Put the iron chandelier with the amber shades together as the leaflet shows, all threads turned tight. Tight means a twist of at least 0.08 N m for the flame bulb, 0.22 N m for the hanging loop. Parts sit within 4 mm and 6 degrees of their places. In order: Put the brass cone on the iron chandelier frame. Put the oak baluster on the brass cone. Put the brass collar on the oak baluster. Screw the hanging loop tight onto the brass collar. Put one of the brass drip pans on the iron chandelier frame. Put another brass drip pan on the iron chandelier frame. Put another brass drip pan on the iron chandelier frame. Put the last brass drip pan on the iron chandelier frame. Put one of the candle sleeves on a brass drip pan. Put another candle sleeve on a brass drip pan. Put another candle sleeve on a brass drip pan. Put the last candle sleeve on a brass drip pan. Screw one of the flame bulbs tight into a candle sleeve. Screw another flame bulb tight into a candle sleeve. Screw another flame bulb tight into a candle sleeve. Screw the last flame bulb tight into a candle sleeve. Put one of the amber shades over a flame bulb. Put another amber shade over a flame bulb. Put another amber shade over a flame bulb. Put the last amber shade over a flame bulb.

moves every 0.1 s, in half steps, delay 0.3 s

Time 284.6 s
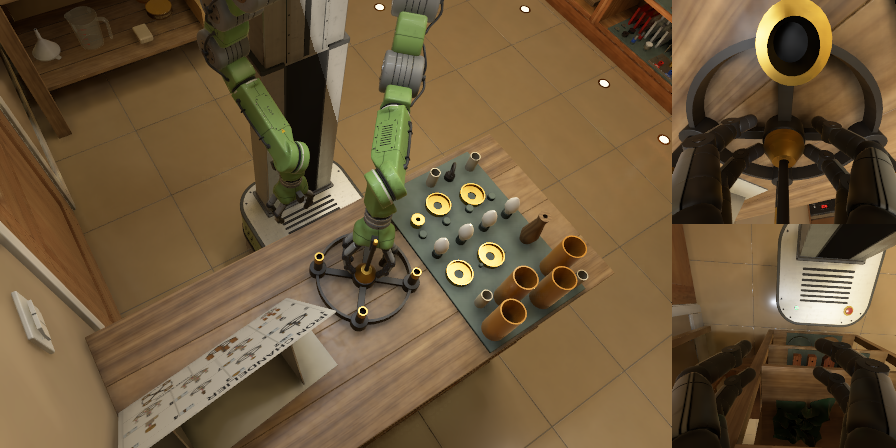C561 R496830449500600500580500560070t518457647i518543647m482543647r482457647e454725498 L543782384496596471599500487059t518538647i518462647m482469646r482532646e558721478

hold
hold
Lm500499500
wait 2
L502476504
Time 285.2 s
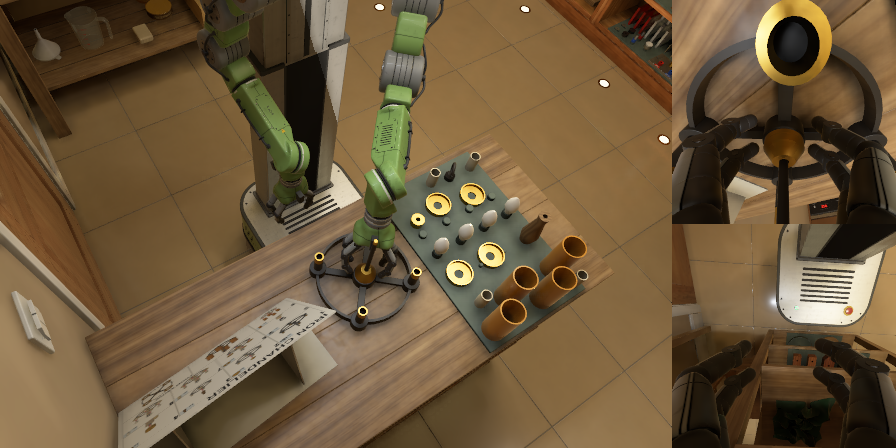C561 R496830449500600500580500560070t518457647i518543647m482543647r482457647e454725498 L543782384496596471599500487060t518538647i518462647m482462646r482538646e558721478

L506452508t500497500i500503500m500503500r500497500
L525434519500498500500t500492500i500508500m500508500r500492500
L543428535504498500500t500488500i500512500m500512500r500488500
L561432546506496502500t500488500i500512500m500512500r500488500
L577442550508496502500t500496499i500506499m500506499r500494499
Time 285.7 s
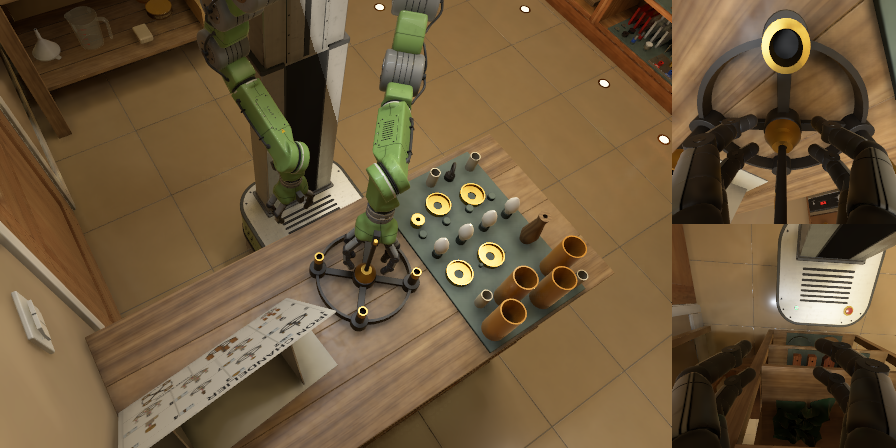C561 R496830448500600500580500560070t518457647i518543647m482543647r482457647e454725498 L544775385496596471599500487057t518536647i518463647m482463646r482537646e558721479

L587452546510494500500t500487496i500520494m500519494r500480494
L591458540510494500500t500498500i500502500m500502500r500498500
L595462536510494500500t500493499i500510498m500510498r500491498
L599466529512494498500t500504502i500493503m500494503r500507503
